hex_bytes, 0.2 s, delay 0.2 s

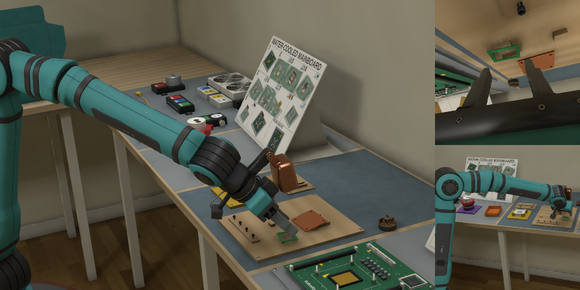R 90 724 1397, 63 76 14, -22 1 97, 51. Camera 763, -3 35 93, 100 8 0

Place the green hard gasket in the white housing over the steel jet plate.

85180484B7FE7F280088B
